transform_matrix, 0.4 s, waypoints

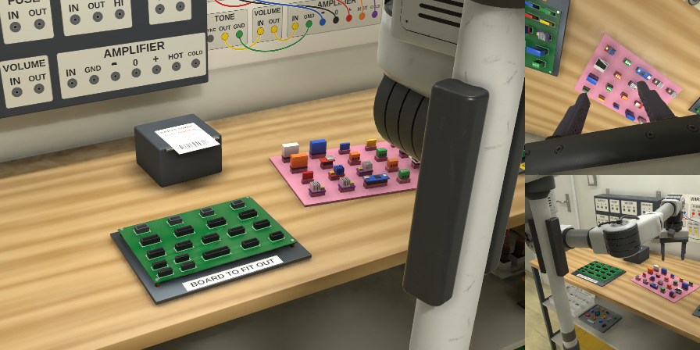R 546 -405 178, 0 0 -100, -37 93 0, 69. Base. Camera -144 605 628, 64 -61 -47, -68 -73 2
matrix: -0.928 -0.372 -0.002 0.546 -0.372 0.928 -0.004 -0.405 0.003 -0.003 -1.000 0.178; gripper: 0.069
base: 0.000 0.000 0.000

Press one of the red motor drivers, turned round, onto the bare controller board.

matrix: -0.685 -0.729 -0.001 0.586 -0.729 0.685 0.002 -0.339 -0.001 0.003 -1.000 0.112; gripper: 0.024
